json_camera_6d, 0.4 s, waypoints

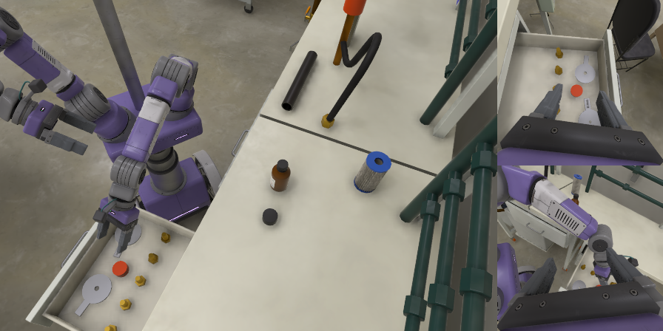R -407 -70 845, 80 40 44, 16 57 -81, 94. L -378 207 937, -34 86 39, -85 -46 27, 65. Camera 1983, 2 -53 -85
{"right": {"position": [-0.407, -0.070, 0.845], "rotation": [0.571, -0.719, -0.396, 0.161, 0.571, -0.805], "gripper": 0.094}, "left": {"position": [-0.378, 0.207, 0.937], "rotation": [-0.404, 0.238, -0.883, -0.848, -0.458, 0.265], "gripper": 0.065}}

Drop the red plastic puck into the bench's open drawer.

{"done": true}
